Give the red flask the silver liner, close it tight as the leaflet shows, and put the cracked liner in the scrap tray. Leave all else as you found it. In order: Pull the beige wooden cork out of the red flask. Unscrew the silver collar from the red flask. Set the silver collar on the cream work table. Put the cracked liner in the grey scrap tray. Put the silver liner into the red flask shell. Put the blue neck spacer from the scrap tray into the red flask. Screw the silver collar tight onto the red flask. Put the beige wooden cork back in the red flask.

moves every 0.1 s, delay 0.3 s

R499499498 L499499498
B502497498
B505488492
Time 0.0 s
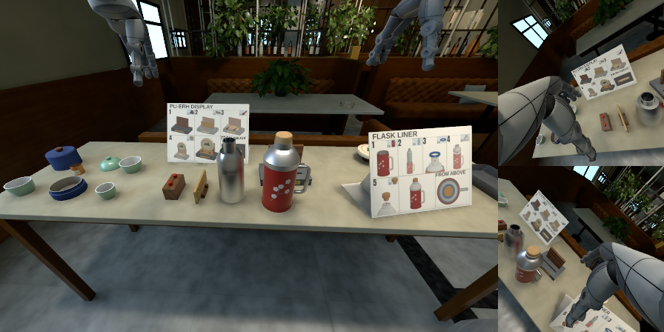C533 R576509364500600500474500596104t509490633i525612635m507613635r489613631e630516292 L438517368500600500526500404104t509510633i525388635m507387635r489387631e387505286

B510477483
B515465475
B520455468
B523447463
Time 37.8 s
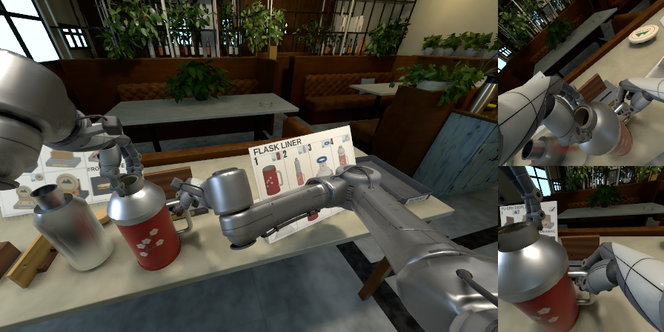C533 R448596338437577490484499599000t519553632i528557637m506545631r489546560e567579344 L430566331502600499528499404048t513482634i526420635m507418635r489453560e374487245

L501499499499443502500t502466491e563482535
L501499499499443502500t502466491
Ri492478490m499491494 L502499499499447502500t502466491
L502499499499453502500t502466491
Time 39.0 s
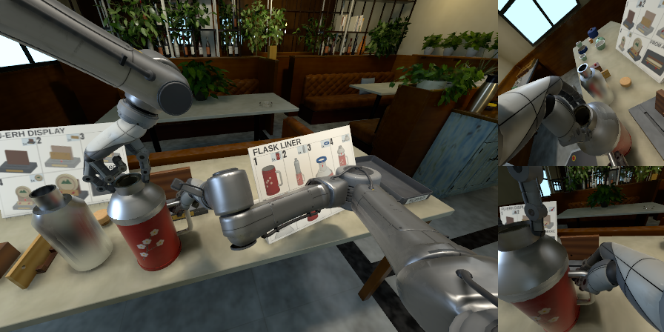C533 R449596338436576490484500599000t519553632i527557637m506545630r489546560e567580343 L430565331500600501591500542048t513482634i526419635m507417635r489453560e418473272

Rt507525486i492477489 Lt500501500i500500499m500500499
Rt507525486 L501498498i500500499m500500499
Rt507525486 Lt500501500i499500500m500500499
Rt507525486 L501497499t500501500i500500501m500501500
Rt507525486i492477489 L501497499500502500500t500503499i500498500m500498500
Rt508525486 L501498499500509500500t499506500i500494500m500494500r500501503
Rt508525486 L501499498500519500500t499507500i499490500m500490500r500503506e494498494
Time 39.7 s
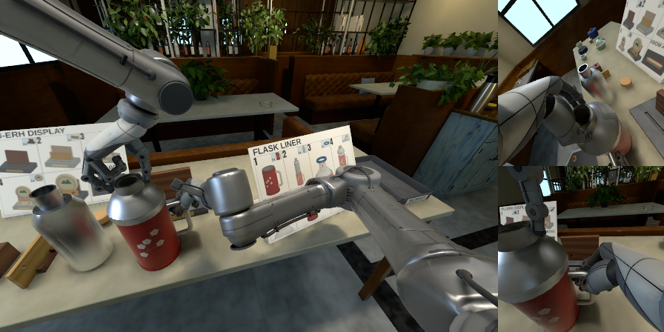C533 R448596338436577490484499599000t519553632i528557636m506545630r489546560e567580343 L430565331500600500591500541052t513484634i526417635m507415635r489453560e418473272

Rt508525486 L500499498500531500500t499508500i499489500m500490500r500503507
Rt508525486 L500499498500540500500t499506500r500502507
Rt508525486 L499499498500548499500i500497500m500499500
Rt508525486 L500500498501554499500r500500503e453506474
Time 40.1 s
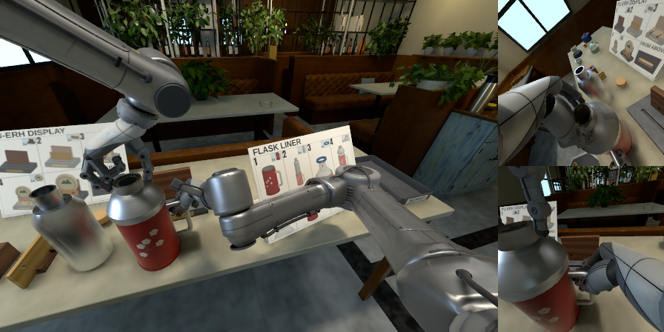C533 R448596338436577490484499599000t519553632i527557637m506545630r489546560e566580343 L430565331500600500596500529064t512489634i526410635m507408635r489455563e417473271

Rt508525486 L500500498501557499500
Rt508525486 L500499498501557499500i500501500
Rt509525486 L500499499501557499500e439528470
Rt509525486 L499500499501557499500
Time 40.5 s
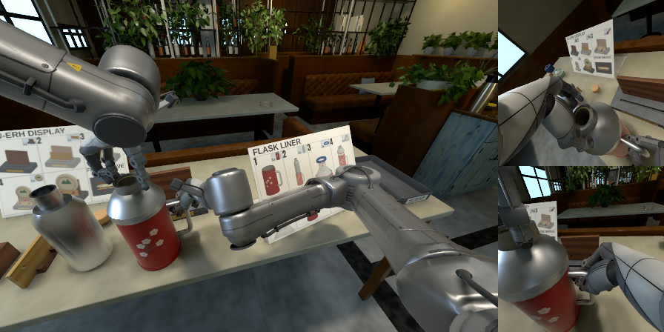C533 R448596338436577490484499599000t519553632i527557637m506545630r489546560e567580343 L430565331500600499593500464076t511495634i526403635m507403635r489457570e403473262

Rt509525486 L500500498501556499500
Rt509525486 L500500498501555499500e459532473
Rt509525486 L500499499500552499500
Rt509525486 L499499500500548499500
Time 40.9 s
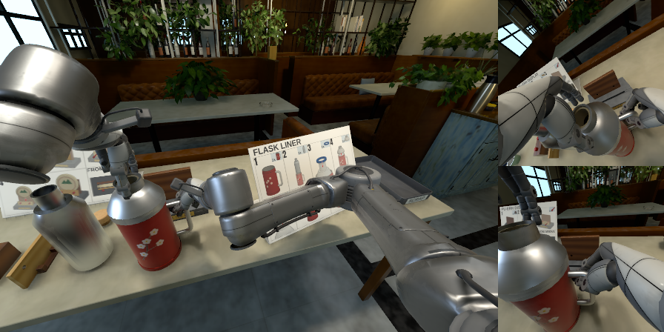C533 R448596338437577490484499599000t519553632i527557637m506545630r489546560e567580343 L431565332499600499538499407076t511495634i526403635m507403635r489457571e380483249

Rt509525486 L500499501500546499500e481525501
Rt509525486 L500499501500545499500e478536513
Rt509525486 L500499500500546498500e478544523
Rt510525486 L500499499499550498500
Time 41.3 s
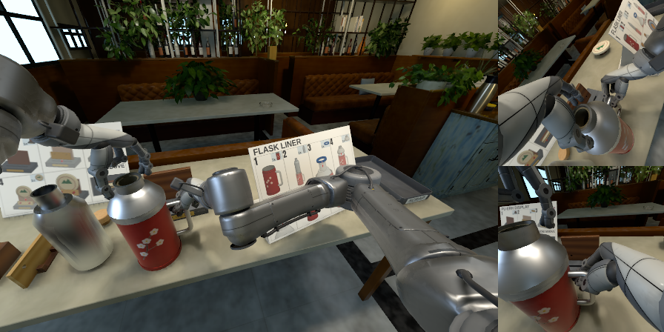C533 R449596338437577490484499599000t519553632i527557637m506545630r489546560e567580344 L431565331498600499465498406076t511495634i526404635m507403635r489457571e368492241

Rt510525486 L501500498499554499500
Rt510526486 L503499499499557499500
Rt510526486 L503499499499558499500
Rt510526485 L502499499498557499500e521520555
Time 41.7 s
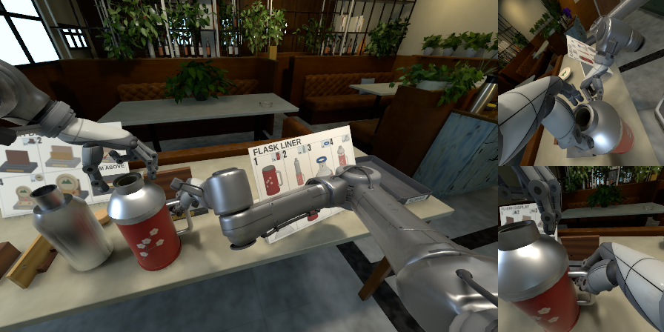C533 R449596338437577490484499599000t519553632i527557637m506545630r489546560e567580344 L430565332498600500414499449076t511495634i526404635m507403635r489457571e360507248

Rt510526485 L501500499498557500500
Rt510526485 L502500499498557501500e531512551
Rt510526485 L502500499499557501500e534506546
Rt510526485 L502499499499553501500e533502538
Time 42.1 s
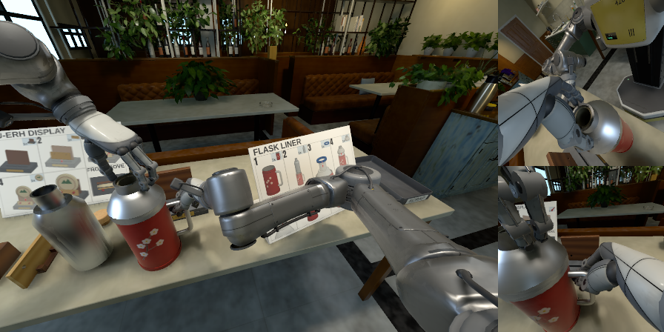C533 R449596338437577490484499599000t519553632i527557637m506545630r489546560e567579343 L430565331500600502404500527076t511495634i526404635m507403635r489457571e364516266

Rt510526485 L502499499499547501500
Rt511526485 L501499499499537502500e522503523
Rt511526485 L500500499499527502500e518493513
Rt511526485 L500499498499514501500
